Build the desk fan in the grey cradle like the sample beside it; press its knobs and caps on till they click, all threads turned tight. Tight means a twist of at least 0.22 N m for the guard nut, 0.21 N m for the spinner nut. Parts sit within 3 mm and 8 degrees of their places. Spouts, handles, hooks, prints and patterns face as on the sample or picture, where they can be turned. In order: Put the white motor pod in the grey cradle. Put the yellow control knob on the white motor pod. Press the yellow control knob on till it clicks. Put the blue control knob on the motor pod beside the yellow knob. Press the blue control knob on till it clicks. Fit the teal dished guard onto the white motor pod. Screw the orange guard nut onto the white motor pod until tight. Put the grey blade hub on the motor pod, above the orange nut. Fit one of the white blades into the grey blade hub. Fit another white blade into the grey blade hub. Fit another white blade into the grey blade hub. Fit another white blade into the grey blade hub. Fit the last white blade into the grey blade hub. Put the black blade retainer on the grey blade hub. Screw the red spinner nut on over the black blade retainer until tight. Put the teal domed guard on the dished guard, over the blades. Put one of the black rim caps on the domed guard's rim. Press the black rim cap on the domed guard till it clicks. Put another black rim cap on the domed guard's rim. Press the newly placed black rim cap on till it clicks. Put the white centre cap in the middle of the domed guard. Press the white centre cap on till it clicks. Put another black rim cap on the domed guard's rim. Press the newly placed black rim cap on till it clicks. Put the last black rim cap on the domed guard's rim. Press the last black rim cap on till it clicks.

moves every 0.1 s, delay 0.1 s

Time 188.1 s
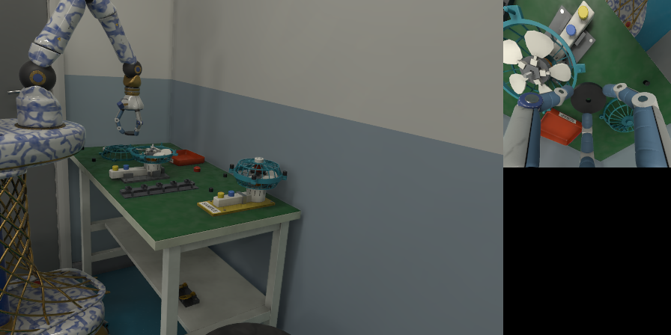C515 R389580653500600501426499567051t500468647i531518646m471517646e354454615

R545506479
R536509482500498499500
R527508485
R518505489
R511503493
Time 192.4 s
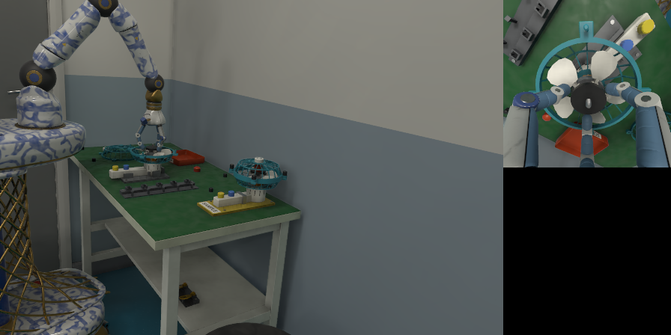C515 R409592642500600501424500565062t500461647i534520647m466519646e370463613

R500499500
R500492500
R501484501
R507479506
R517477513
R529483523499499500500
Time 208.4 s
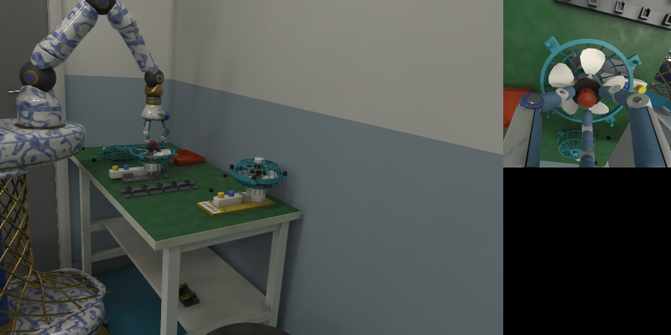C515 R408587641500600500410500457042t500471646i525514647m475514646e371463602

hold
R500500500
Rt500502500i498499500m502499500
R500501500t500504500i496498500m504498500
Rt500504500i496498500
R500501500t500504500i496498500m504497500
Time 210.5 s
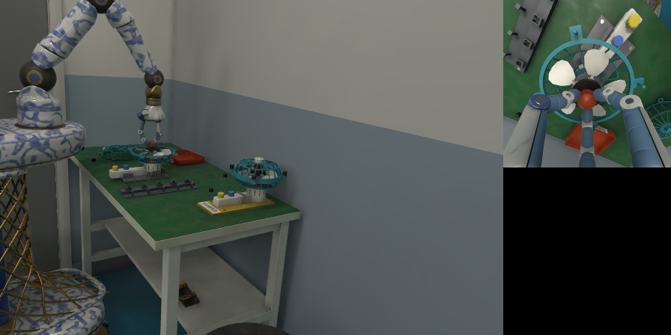C515 R408588642500600501449499586023t500480646i517509646m483510646e366461614

R500499500500552500500
R500499500500552500500
R501500500500551500500
R501500500500551500500
R500499500500552501500
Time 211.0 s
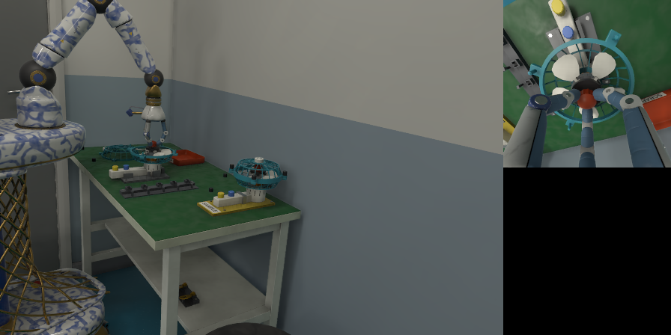C515 R408588642501600501544499590023t500480646i517509646m483510646e363461621

R500499500500552501500i478490488m519486488
R500500500500552500500
R500500499499552500500
R500500499500552500500
R500500499500552500500
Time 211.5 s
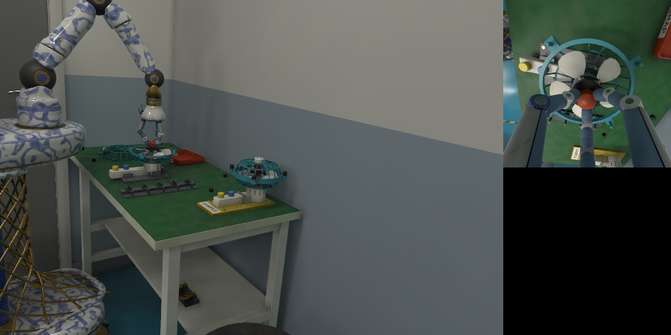C515 R408588642500600500598500522023t500480646i517509646m483510646e360461627

R500500499500552500500
R500500500500552500500
R500500499500551500500e490505518
R500500499500552500500
R500500500499552500500
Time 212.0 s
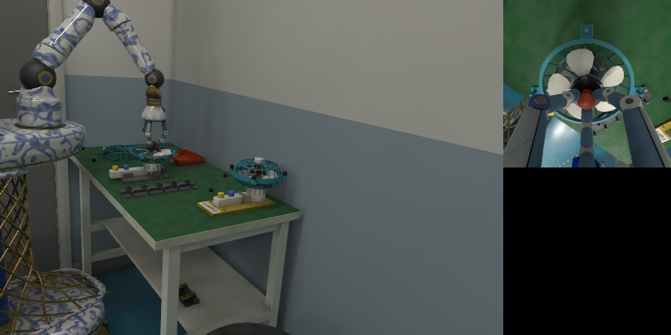C515 R408588642500600501564501423023t500480646i516509646m483509646e355464637

R500500499499552500500
R500500499500551500500
R499500500500552500500
R499500500500552500500
R500500500500552500500
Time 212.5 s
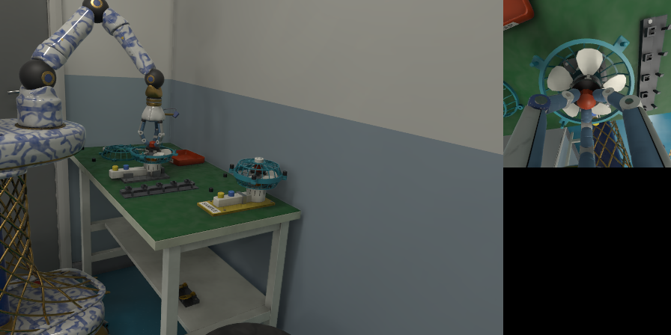C515 R408588642500600501480501402023t500480646i516509646m482509646e352467645

R500500500500551500500
R500500500499552500500
R500500500499552500500t500516492i480489488m521488488
R500500500500552500500
R500500500500548500500
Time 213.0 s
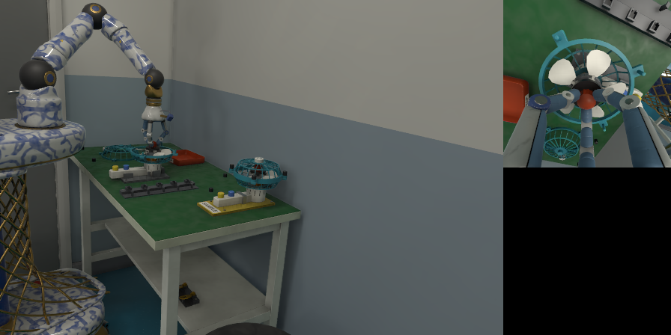C515 R408588642500600501404500472023t500480646i516509646m482509646e346474655

R500500500500530500500
R500500500500510500500
Rt500513494i483491491m517489491
Rt500511496i486493493m514491493
Rt500508497i490495495m511493495
R500499500500499500500t500503499i496498499m504498499
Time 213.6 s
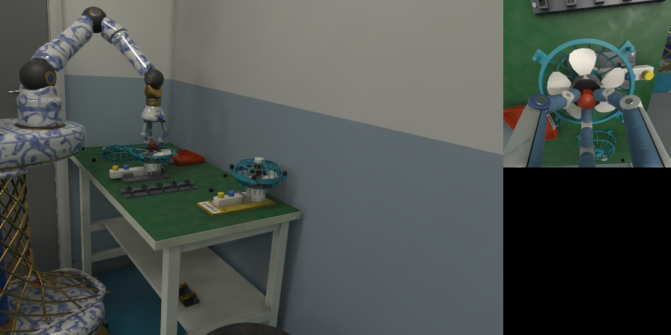C515 R408588642500600501400500498024t500479646i516509646m482510646e345476657

R500499500500496500500t500500499i500500499m500500499
R500499500499490500500t500499500i501500500m499501500
R501498500499482500500t500499499i501500499m499501499
R500498500500466500500t500498500i502501500m499501500
R500498500500453500500t500494500i506503500m495503500
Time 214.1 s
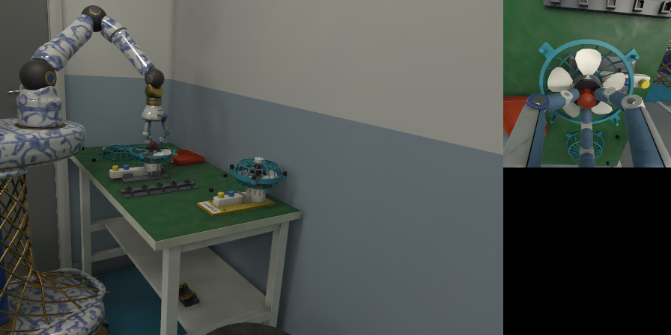C515 R408588642500600500406500467029t500477646i519511646m480511646e346474655

R500499500500447500500t500494501i508504500m495504500
R500499500500446500500i505503500
R500499500500446500500
R500500500500446500500
R500500500500447500500
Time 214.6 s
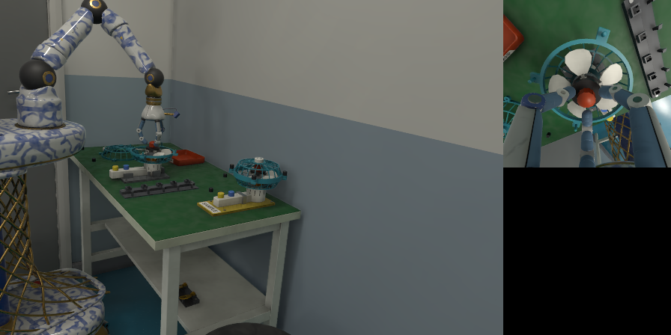C515 R408587642501600500469500405042t500471647i525514646m475515647e350468647

R500499500500446501500
R500499500500446501500
R500500500501446500500
R500500499500447500500
R500499500500447500500
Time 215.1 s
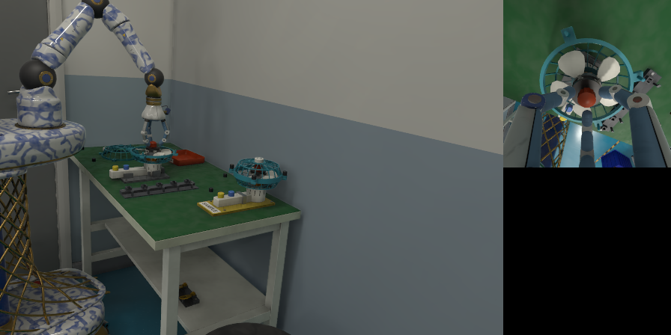C515 R408587642501600500573499431042t500471647i525514646m475515647e355463636

R500500501500447500500
R500500500500446501500e507497488
R500500499500446501500
R500500500500446500500
R500500500500447500500
